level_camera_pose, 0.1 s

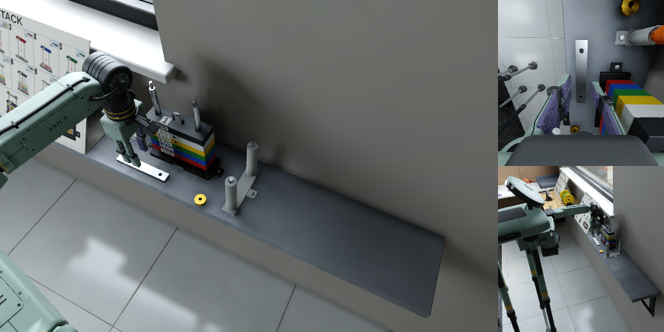R -256 730 536, 0 100 0, 43 0 90, 35. Base. Camera 806, 2 83 56, 100 -2 0
R436682384500600500543500590035 B500500500

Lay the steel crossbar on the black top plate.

R436684384
